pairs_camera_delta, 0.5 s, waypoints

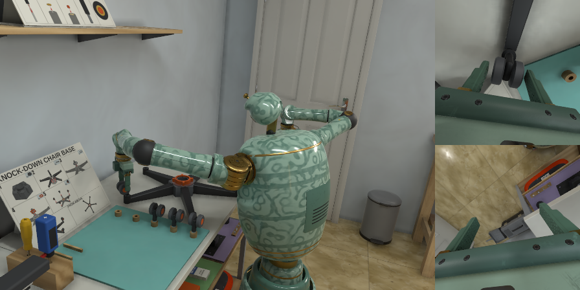R 355 32 1929, -7 94 33, -69 20 -70, 110. L -407 174 1569, -6 94 33, 54 31 -78, 66. Base. Camera 791, 7 -94 -32

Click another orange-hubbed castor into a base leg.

R: position x=+0 y=+0 z=+0 rotation rx=-0.3 ry=+0.0 rz=+0.3 | L: position x=+25 y=-33 z=-80 rotation rx=-1.7 ry=+20.6 rz=+6.6 | base forward=+0 left=+0 turn_left=+0.0
